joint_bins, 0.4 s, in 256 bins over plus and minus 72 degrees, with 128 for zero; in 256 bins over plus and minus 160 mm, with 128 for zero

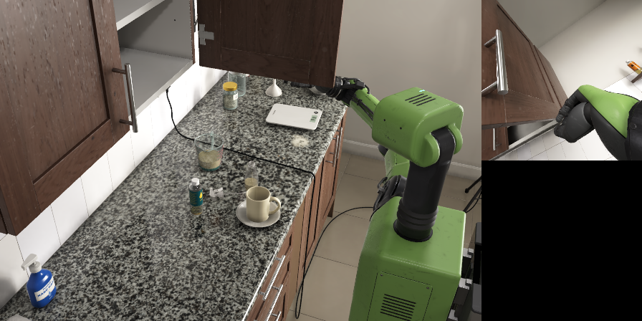R joints 19 78 42 75 142, 457 -598 485, 53 85 -2, 65 -39 66, 7, tips 15 36 124, 21 58 125, 4 59 125, -13 59 122. Torso joints 821. Camera 75 793 1202, 30 -76 -57, -93 -37 1

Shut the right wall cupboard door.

143 129 137 123 128 22 128 128 128 128 128 128 128 128 128 128 128 128 128
